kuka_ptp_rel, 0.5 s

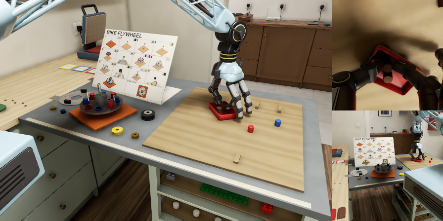R joints 11 65 -31 68 34 56 77, 807 -389 41, -1 -1 -100, -54 -84 1, 13, tips 0 -19 175, 30 95 176, 0 17 177, -30 95 176. Torso joints 548. Camera -69 -413 474, 84 25 -48, 28 -96 -2

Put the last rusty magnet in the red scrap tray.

PTP_REL {A1 0.07, A2 0.04, A3 0.13, A4 -0.08, A5 -0.14, A6 -0.03, A7 -0.45}
GRIP(17.7)
SET_thumb({thumb_x 0.0, thumb_y -14.5, thumb_z 5.0})
SET_middle({middle_x 0.0, middle_y 20.9, middle_z 8.5})
